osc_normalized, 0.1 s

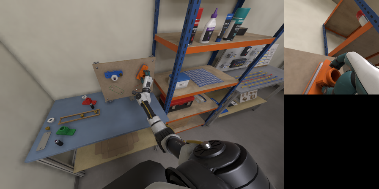R 668 -404 1134, 97 -26 1, -14 -48 87, 40, tips 17 19 124, 24 74 125, 6 73 125, -10 43 56, -22 41 51. Base. Head -30 42. Camera 66 -46 1544, 64 -37 -67, -50 -87 0

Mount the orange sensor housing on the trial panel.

[0.006, -0.002, 0.001, 0.000, 0.000, 0.000, 0.48, 0.000, 0.000, 0.000, 0.000, 0.000, 0.000, 0.000, 0.000, 0.000, 0.000, 0.000, 0.000, 0.000, 0.000, 0.000, 0.000, 0.000, 0.000, 0.000, 0.000]
